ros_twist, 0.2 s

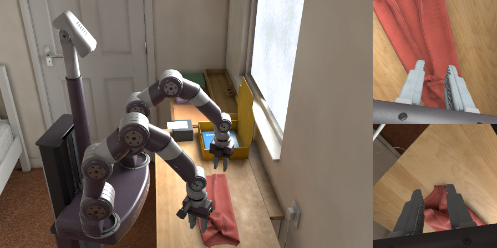R 387 -90 175, 5 3 -100, -96 28 -4, 34. L 423 270 181, 0 0 -100, 97 -23 0, 32. Base. Camera 539 -1086 1209, -17 84 -51, 98 20 0

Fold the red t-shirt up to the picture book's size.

right_twist: {linear: {x: 0.012, y: 0.044, z: -0.028}, angular: {x: 0.06, y: -0.07, z: -0.59}}
right_gripper: {position: 0.034}
left_twist: {linear: {x: 0.080, y: -0.096, z: -0.016}, angular: {x: 0.03, y: -0.02, z: -0.46}}
left_gripper: {position: 0.032}
cmd_vel: {linear: {x: 0.000, y: 0.000}, angular: {z: 0.00}}
